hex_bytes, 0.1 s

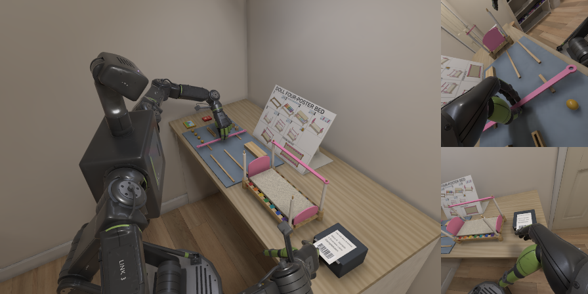R 133 658 448, -32 66 68, 94 18 28, 96, tips 15 -12 123, 21 106 124, 4 106 125, -13 107 122, -28 104 102. L -47 805 1250, 2 100 -3, -47 4 88, 9, tips 15 -34 125, 23 -59 125, 7 -59 125, -10 -41 62, -21 -40 56. Base. Camera 839, -4 57 82, 100 7 0

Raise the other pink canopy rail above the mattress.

80080080080080080000080080080080080080080080080080080080080080080080A7BA73B8098087EAFFF800800800800800800800800800800800800800800800800800800
